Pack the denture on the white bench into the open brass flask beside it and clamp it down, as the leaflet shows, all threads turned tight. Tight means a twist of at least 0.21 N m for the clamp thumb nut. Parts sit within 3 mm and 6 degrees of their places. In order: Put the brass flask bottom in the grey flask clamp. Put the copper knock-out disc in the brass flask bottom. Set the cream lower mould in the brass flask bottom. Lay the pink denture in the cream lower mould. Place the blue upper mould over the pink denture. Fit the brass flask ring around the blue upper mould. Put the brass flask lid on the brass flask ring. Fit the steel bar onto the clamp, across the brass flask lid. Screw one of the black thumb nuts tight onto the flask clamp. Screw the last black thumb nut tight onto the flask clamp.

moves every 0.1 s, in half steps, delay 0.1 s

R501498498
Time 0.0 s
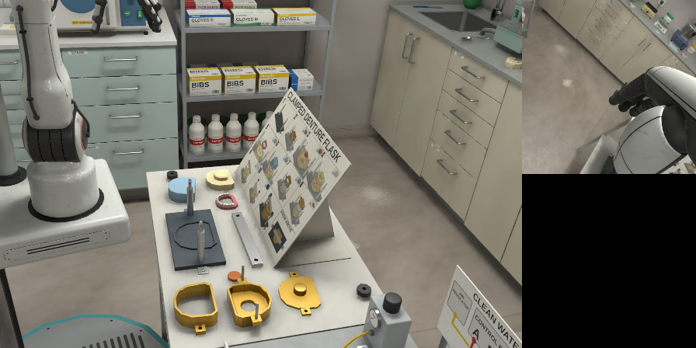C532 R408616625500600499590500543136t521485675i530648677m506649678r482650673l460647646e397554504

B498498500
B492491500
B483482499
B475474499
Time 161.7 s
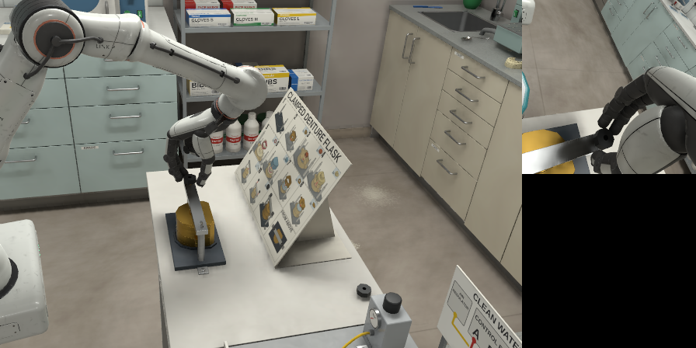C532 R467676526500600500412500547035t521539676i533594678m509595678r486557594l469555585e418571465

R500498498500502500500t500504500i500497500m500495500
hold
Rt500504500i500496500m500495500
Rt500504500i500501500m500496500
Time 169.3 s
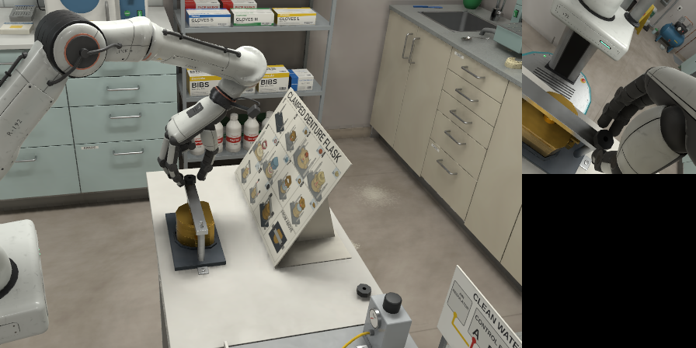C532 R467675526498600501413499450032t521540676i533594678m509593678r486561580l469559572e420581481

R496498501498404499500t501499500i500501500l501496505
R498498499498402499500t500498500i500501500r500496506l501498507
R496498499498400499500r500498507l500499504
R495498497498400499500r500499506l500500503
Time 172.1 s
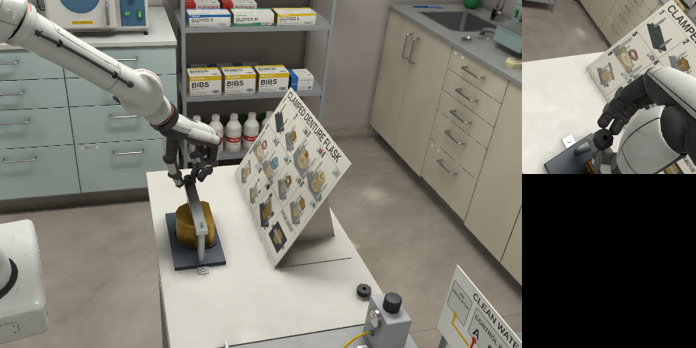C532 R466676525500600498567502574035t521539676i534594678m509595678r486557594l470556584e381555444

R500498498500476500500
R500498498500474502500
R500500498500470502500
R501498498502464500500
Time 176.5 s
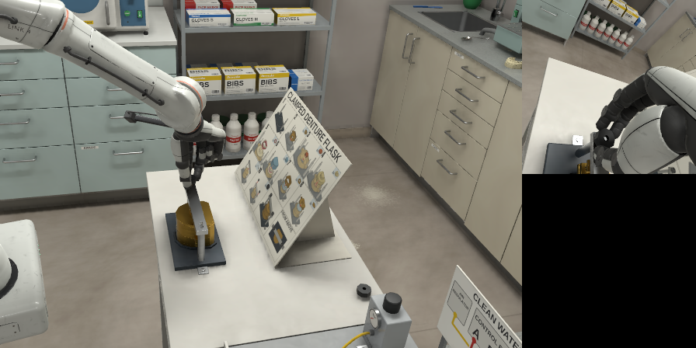C532 R466677526499600500527501596021t521546676i534588678m508588677r486558583l470558575e388556447

R498494499500544498500t503514496m500494498r500502498l500501498
R498494499498536499500
R498494499500530498500t502513496r500502499
R497494497500526498500r499502499
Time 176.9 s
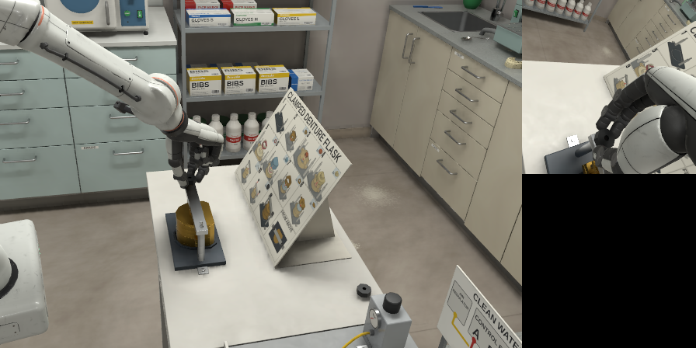C532 R466677526499600499555501584021t521546676i534589678m508588677r486559580l469559572e382555445

R497494497500524498500
R498496499500522498500
R498494499500518498500
R497494497498518500500
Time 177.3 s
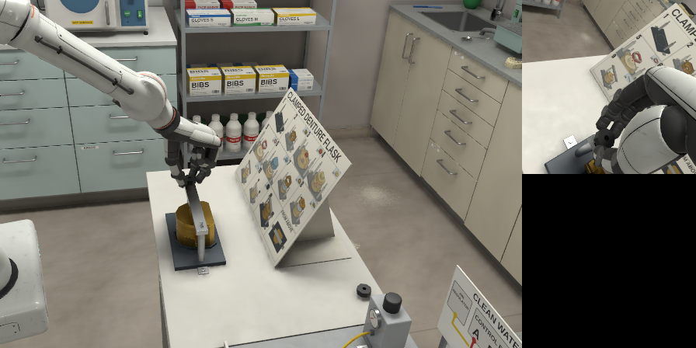C532 R466677526500600500569500573021t521546676i534589678m508588678r485561580l469559572e380555444

R500496498498518500500
R498496499500518500500
R497494497500518498500
R497494497500518498500
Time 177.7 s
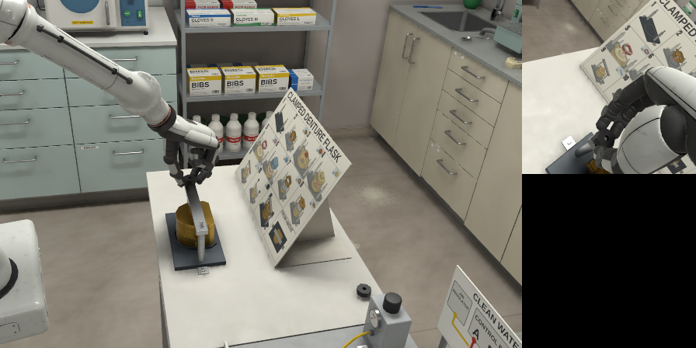C532 R466677526499600500578501562021t521546676i534589678m508588678r485561580l469559572e379555444

R498494499498520500500
R498494499498524500500
R498494499500528500500
R498494499500536500500
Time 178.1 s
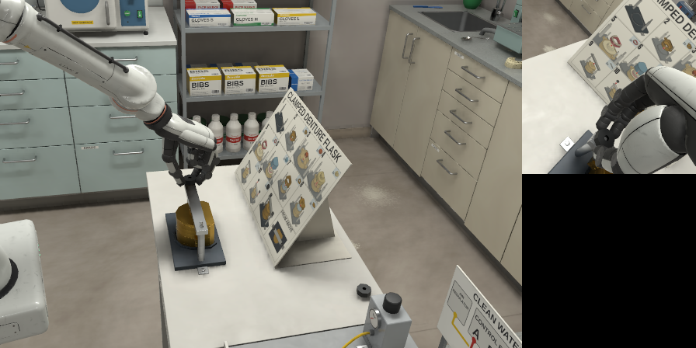C532 R466677526499600499587501548021t521546676i534589678m508588678r485561580l469559572e379555444

R498494499498546500500
R498494499498560499500
R498494500498570499500
R498494500498580500500
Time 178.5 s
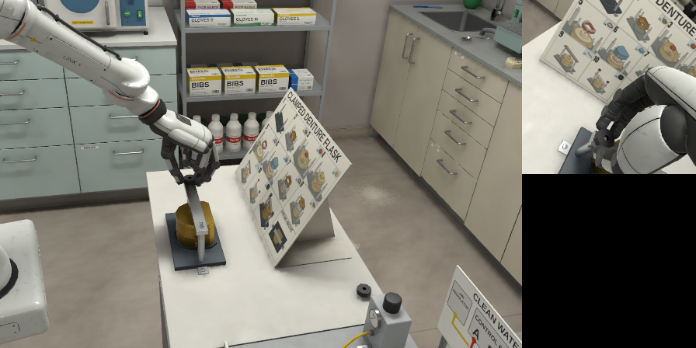C532 R466677526499600499599501511021t522546676i534589678m508588678r485561580l469559572e382555450

R498494500498584500500
R500494502498588500500
R500494502498590500500
R500494500498596500500
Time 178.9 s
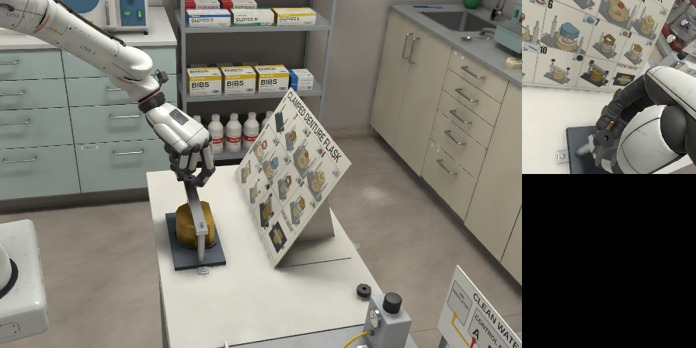C532 R466677526499600500587501450021t521546676i534588678m508588678r485561580l469559572e390560465

R500496500498600500500
R500496500499600502500
R502496500499600502500
R502496500500602502500
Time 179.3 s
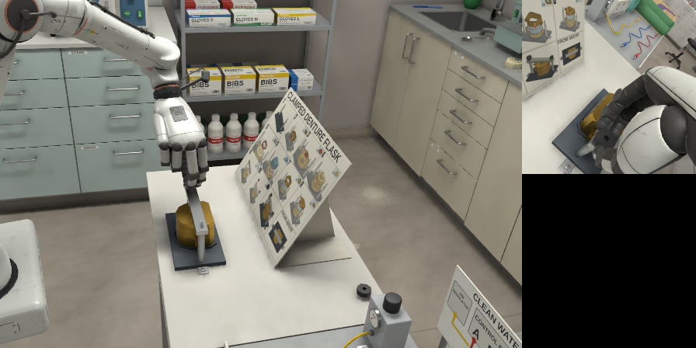C532 R466677526500600500530500404021t521545676i534588678m508588678r485561580l469559572e402570480

R502496500500600502500
R501496498501600504500
R501496498503600503500
R501496498502600501500
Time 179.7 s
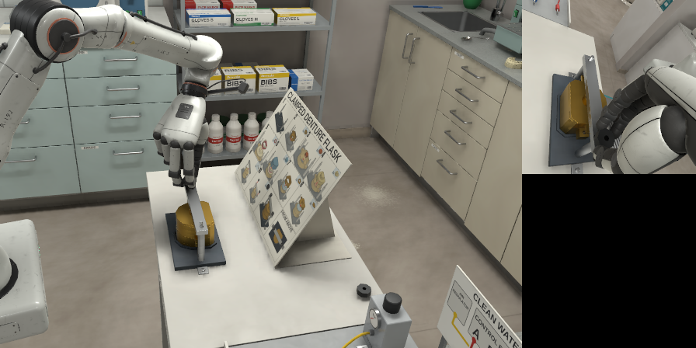C532 R467677527499600499455499411021t521546676i534588678m508588678r485561580l469559572e415580484

R501496498502596501500m500493497
R501496498502590501500
R501496496502582501500
R499494496504566501500
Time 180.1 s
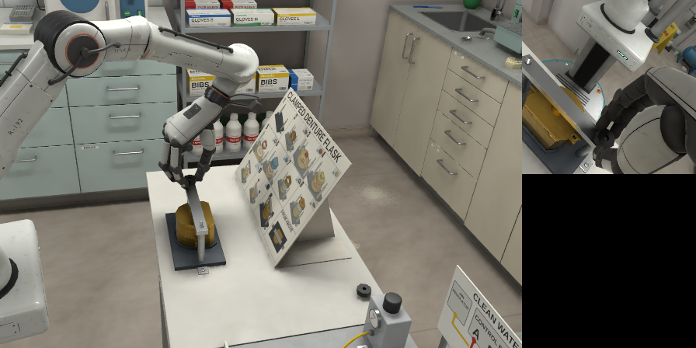C532 R467677527499600499408499460021t521546676i534588678m508588677r485561580l469559572e422581479

R500494498504548501500
R500494498504526499500
hold
Rt502514496i497489497m500493497
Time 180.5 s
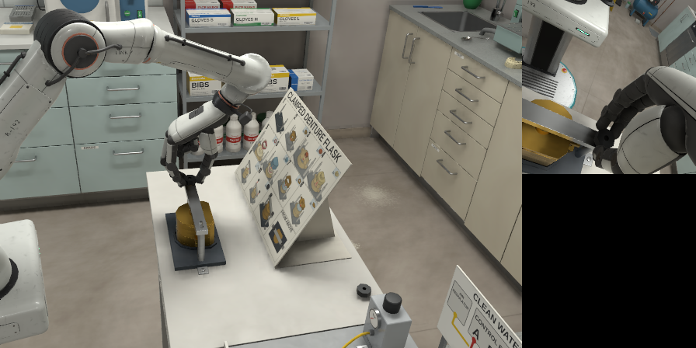C532 R467677526500600500401500489021t521545676i534588678m508587677r485561580l469559572e422579475

hold
Rt501511498i498492498m500495498
Rt500504499i500497499m500498499
R500496498500498500500t500499500i501500500m500501500
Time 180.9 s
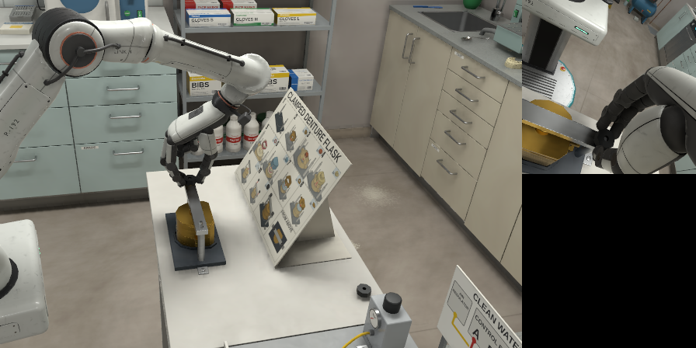C532 R467676526500600501401500489022t521545676i534589678m508588677r485561580l469559572e422579475

Ri500501500m500501500
R500496498500496500500t500498500i500502500m500502500
R500496498502482500500t500498500i500502500m500502500
R500498498500464500500t500497500i500503500m500503500
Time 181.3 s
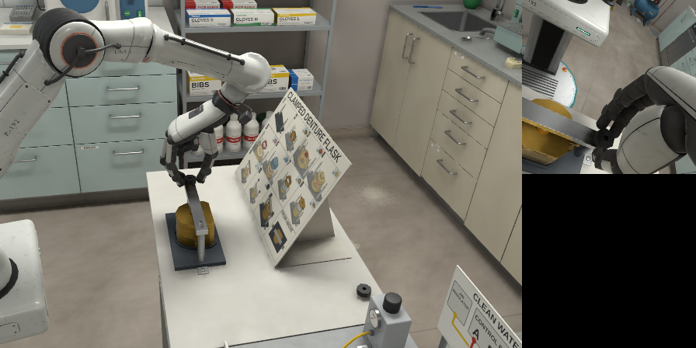C532 R467676527500600501402500482027t521543676i535592678m508591678r485561580l469559572e422579476

R500500498500444500500i500502499m500503499
R498500500500426500500
R496500501498414500500r501500500l499500500
R496498501498406499500t500499500i500501500m500501500r501498505l499499502
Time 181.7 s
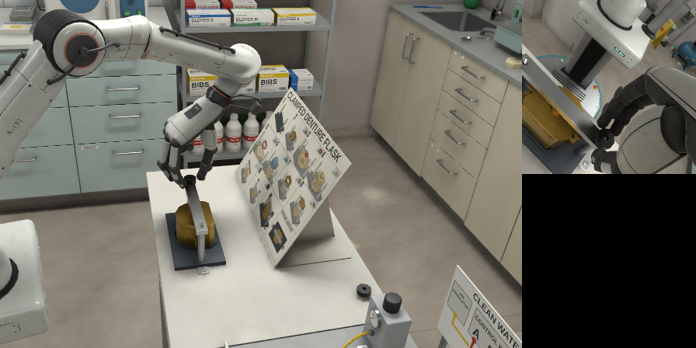C532 R467676527498600502424500435031t521541676i535593677m508593677r486561580l469559572e419581482

R496498499498402499500t500498501m500501501l500497507
R496498499498398499500i499501501r500496507l501498505
R498498499498396499500r499498508l502498507
R498498499498398499500t500499500l502499506
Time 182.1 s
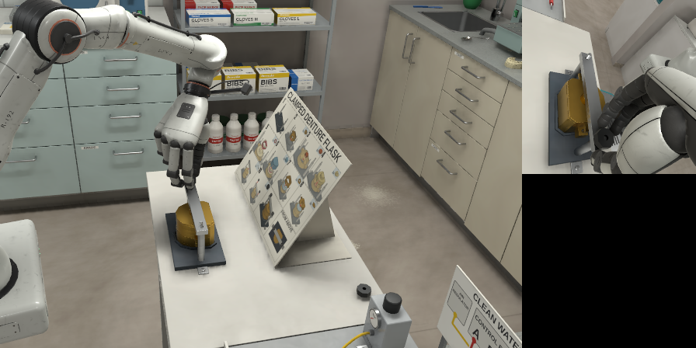C532 R466676527498600501489501401035t521539677i534595678m508595678r486556588l469556579e408575483

R495498497500400498500r500501505
R495498497500400498500r500500503
R495496497500398498500r500500502l500500501
R497496497501400498500l500500501
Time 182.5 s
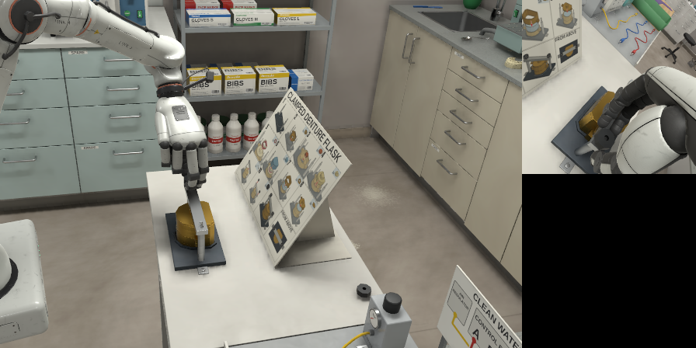C532 R466676527498600499561501421035t521538677i534595678m508595678r486557593l470556584e395564473

R497496495501404498500
R497498495501408498500
R497498495501412498500
R497498495502416500500
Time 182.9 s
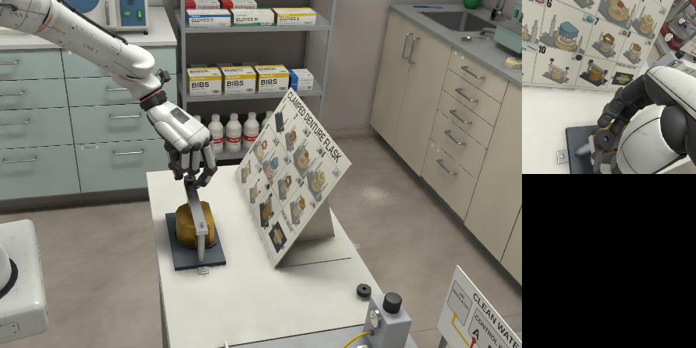C532 R466676526499600498598501479035t521538677i534595678m508594678r486557594l470556584e385557456

R497498495502418500500
R497498495504424499500
R497498495504438499500
R499498496504452499500
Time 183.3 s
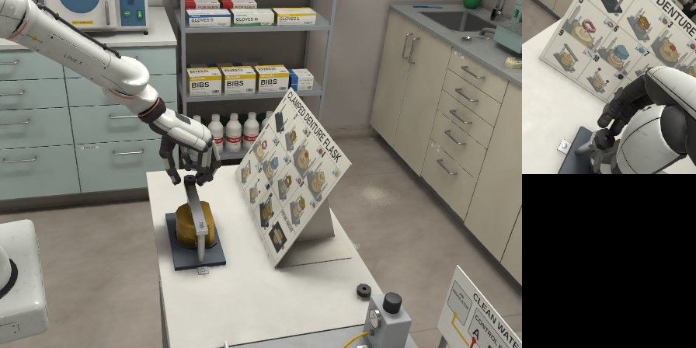C532 R465676526500600498594501534035t521538677i534595678m508594678r486557594l470556584e380555446

R501498498502462500500
R503498497502470501500
R501498496502476501500
R501498496502478500500
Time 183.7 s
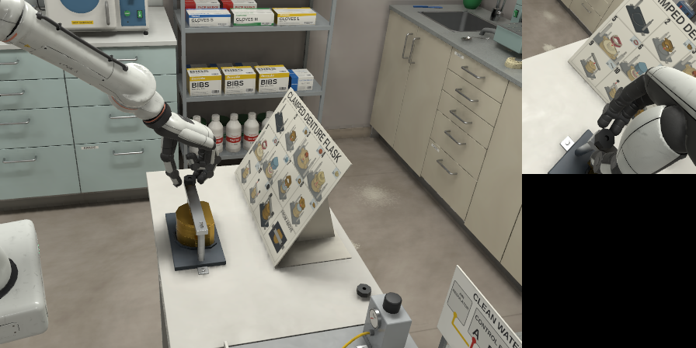C532 R466676526500600498582501557035t521538677i534595678m508594678r486557594l470556584e379555444

R500498498502480500500
R500500498502482500500
R501500498500484500500
R501500496500484502500
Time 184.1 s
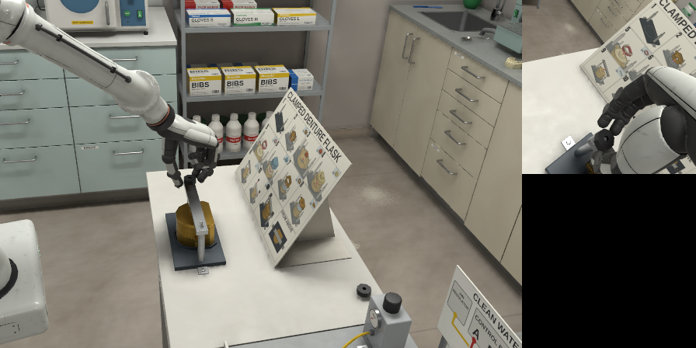C532 R466676526500600499574501568035t521538677i534595678m508594678r486557594l470556584e380555444

R500498498500482502500
R500498498502480500500
R500498498502478500500
R500498498500478500500
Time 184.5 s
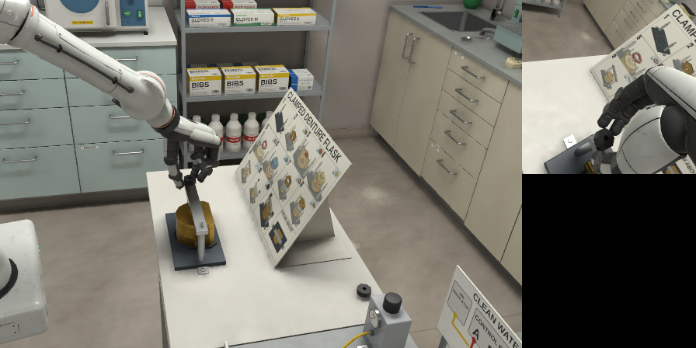C532 R466677526500600499563501578035t521538677i534595678m508594678r486557594l470556584e381555444

R502498500500474500500
R500500498500470500500
R501500498500466500500
R501498498502460501500
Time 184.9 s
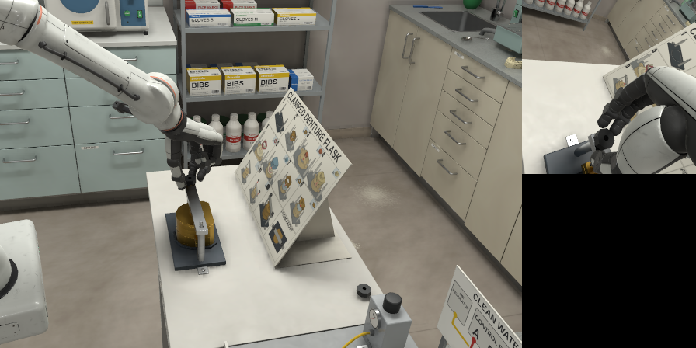C532 R466676526501600499544501590035t521538677i534595678m508594678r486557594l470556584e384555446

R501500498502450501500
R501500498500442500500
R501500498500434500500
R501500498500426502500
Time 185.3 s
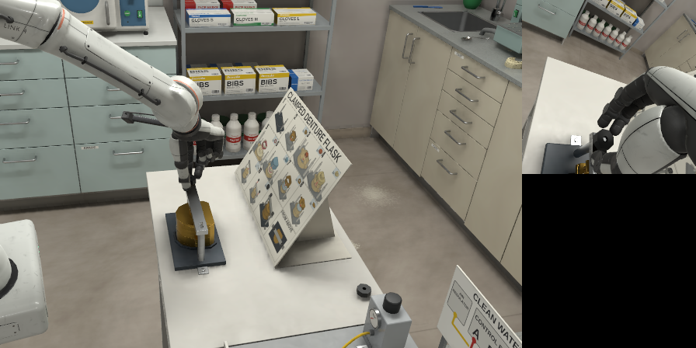C532 R466676526501600500502500600035t521538677i534595678m508594678r486557594l470556584e394557449

R501500498499420502500
R501502496499416502500
R501502496499412502500
R501502498499416502500
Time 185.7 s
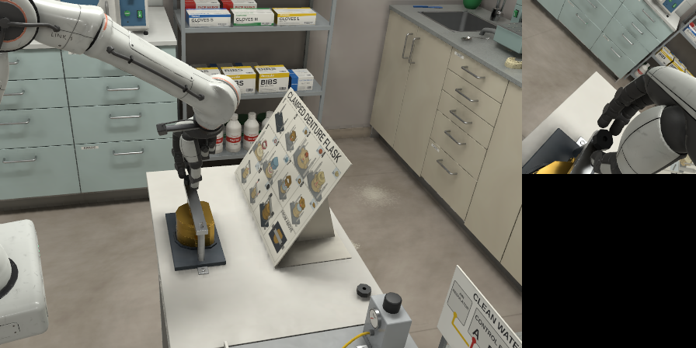C532 R467676526501600502443499582035t521538677i534595678m508594678r486557594l470556584e409564457

R500502500497432503500
R500502498497452503500
R499502496496474501500
R499500496
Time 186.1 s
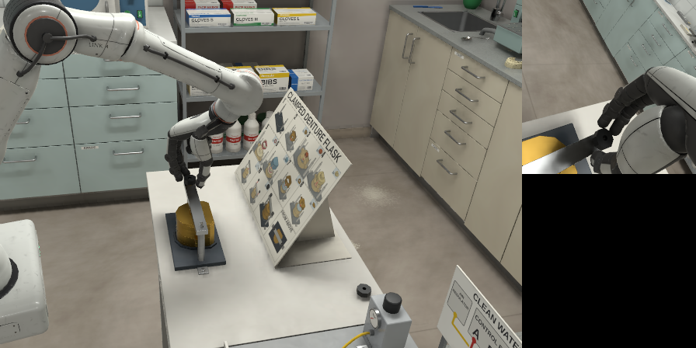C532 R467676526500600502416499555035t521538677i534595678m508594678r486557594l470556584e416570463

hold
hold
Rt500503500i500496500m501498500
Rt500506500i500494500m501495500
Ri500494500
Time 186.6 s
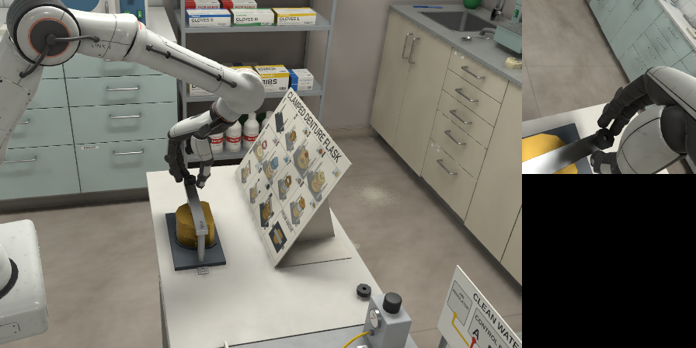C532 R467676526500600500416500554032t521540677i534593678m509593678r486557594l470556584e417570464

Rt500505500i500498499m500495500
Rt500505500m499500500
Rt501506499i499494499m499497499
Rt502519494i498487497m499491496r500501497l501500497
Rt503528490i497482495m500486494r500500496l501501496
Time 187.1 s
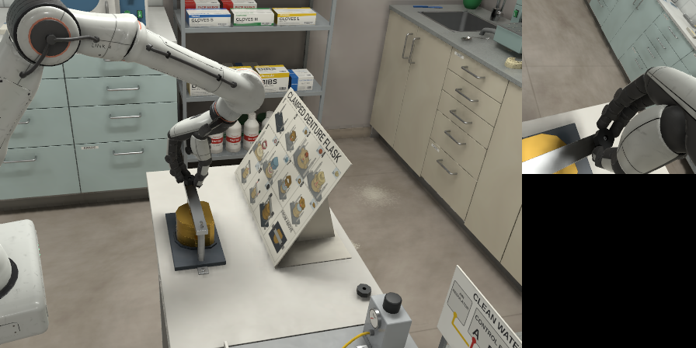C532 R467676526500600500416500555023t521545677i534590679m508590678r486557594l470556584e417570464

R500498498500502500500t503528489r500500496
R499498496500518500500t503529489i497481494m500486495r500500496l501501496
R497498497500540500500r500500496
R497496497500562500500t504532488i497479493m499484494r500501496l500501497
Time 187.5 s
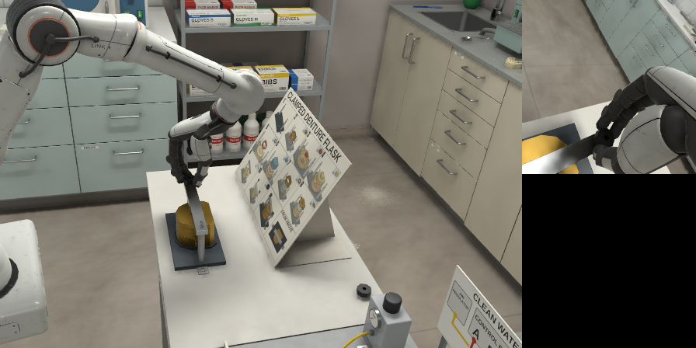C532 R467677526499600500422499562020t521547676i534589678m509588677r486557588l470557579e415568462

R497496495500578498500t506536485i496479492m499483492r500501496l500501497
R499496496501586498500t510539484i496479492m499482492r500501496l500501497
R499494496501588498500t514538485r500501496l500501497
R497494497501586498500r500501496l500501497
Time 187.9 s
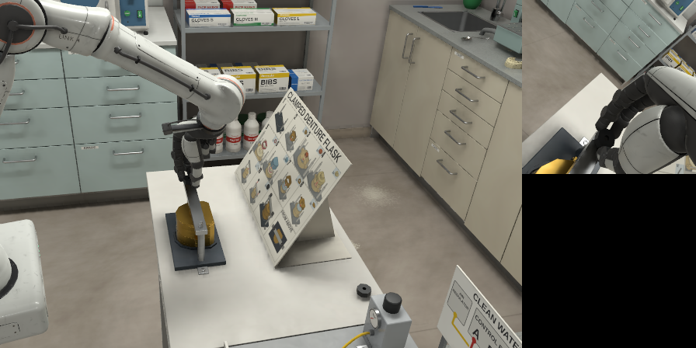C532 R467677526499600499470500595018t516548676i535587678m509587677r486558583l470558575e401560453

R497496497501578496500
R495494497499570496500t511538484i495478492r499502498l500501498
R495494497499562496500
R495494497501552496500
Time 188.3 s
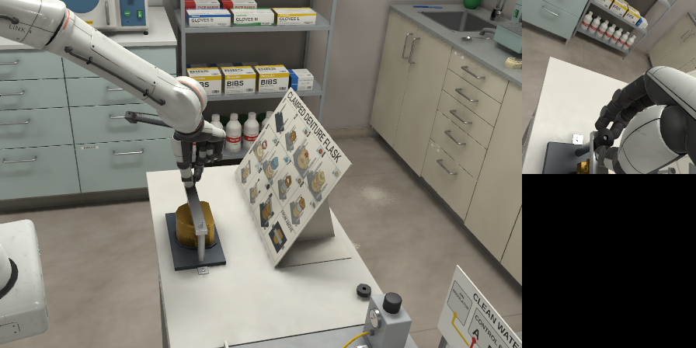C532 R466677526499600499526502597019t518547676i536587678m509587677r486560580l469559572e388556447

R495496497501544498500
R498496499500536498500
R498496499498530499500t511538484i494477491r500501499
R498494499498526499500
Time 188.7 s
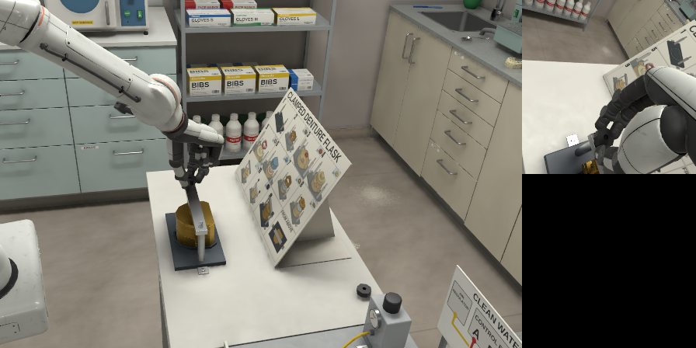C532 R466677525499600499556501583019t519548676i536588678m509587677r486560580l469560572e383555445

R498496499500522498500
R496496499500520498500
R496496499498518499500
R496496499498518500500
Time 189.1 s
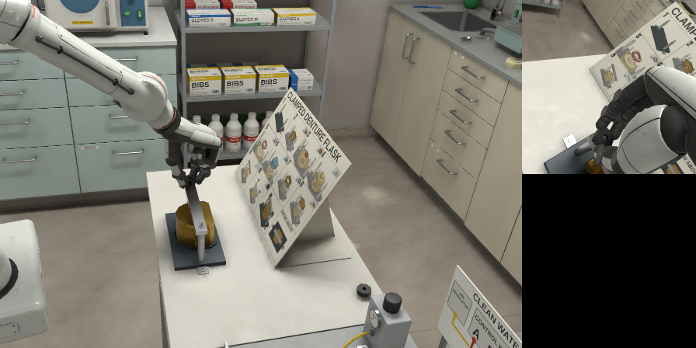C532 R466677525499600499569501572019t521547676i534589679m509586677r486561579l469560572e380555444

R496496501500518500500
R496496499500516498500
R496494501498516499500
R496496501498520500500
